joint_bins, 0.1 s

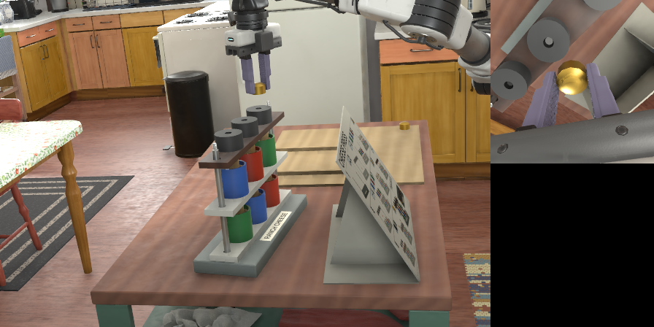R joints -66 117 81 80 62 101 -159, 741 192 1199, 1 -3 -100, -64 -77 2, 30. Torso joints 680. Base. Camera 457 1574 1501, 22 -92 -31, -98 -20 -10

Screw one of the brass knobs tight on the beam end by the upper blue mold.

136 128 136 104 131 132 128 63 128 128 128 128
